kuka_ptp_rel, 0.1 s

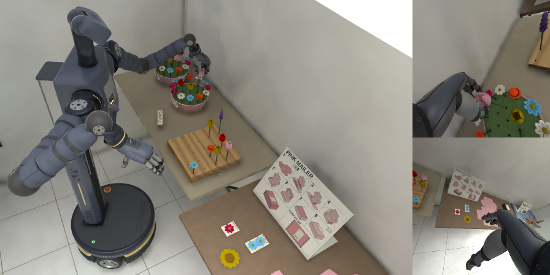R joints 93 107 -50 120 -79 91 -163, 329 -460 496, 0 0 -100, 100 0 0, 96, tips 15 -12 123, 21 106 124, 4 106 125, -13 107 122, -28 104 102. L joints 23 44 12 92 41 -92 -9, 526 508 231, -12 7 -99, -99 -1 12, 16, tips 15 -24 124, 15 -66 125, 7 -45 63, -10 -43 56, -22 -42 51. Torso joints 818. Base. Camera 486 -1147 1321, 4 71 -70, 100 0 7

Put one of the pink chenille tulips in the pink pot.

L: PTP_REL {A1 -0.57, A2 -0.22, A3 0.34, A4 -0.16, A5 0.15, A6 0.57, A7 -0.19}
L: GRIP(0.6)
